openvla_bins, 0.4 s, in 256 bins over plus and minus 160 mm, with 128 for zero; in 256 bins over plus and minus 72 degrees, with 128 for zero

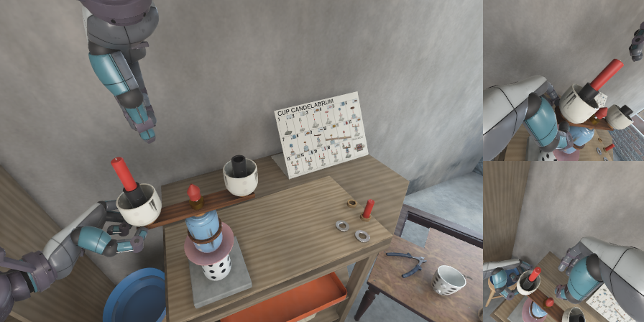R -157 -60 349, 9 80 60, -46 -50 73, 33, tips 22 32 153, 34 85 154, 9 85 154. L -199 132 467, 92 6 40, 30 54 -78, 19, tips 24 -30 133, 25 -84 135, 9 -55 78. Camera 652, -10 -80 -59

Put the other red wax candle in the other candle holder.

197 136 160 128 128 128 70 128 128 128 128 128 128 128 128 128 128 128 128 128 128 128 10 128 128 128 128 128 128 128 128 128
